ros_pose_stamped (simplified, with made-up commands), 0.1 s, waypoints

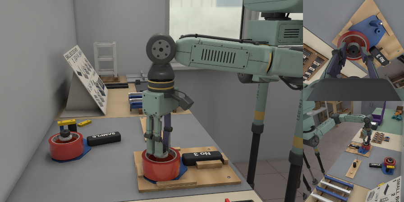R 648 324 92, 0 0 -100, -73 -69 0, 39. Base. Camera 758 939 406, -13 -95 -30, -99 14 -1
pose: {position: {x: 0.6478, y: 0.3238, z: 0.0924}, orientation: {x: -0.919, y: 0.395, z: 0.001, w: 0.001}}
gripper: {position: 0.0388}
base: {forward: 0.0000, left: 0.0000, turn_left: 0.000}

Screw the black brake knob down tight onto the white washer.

pose: {position: {x: 0.6474, y: 0.3240, z: 0.0919}, orientation: {x: -0.999, y: 0.047, z: 0.000, w: 0.001}}
base: {forward: 0.0000, left: -0.0004, turn_left: 0.001}
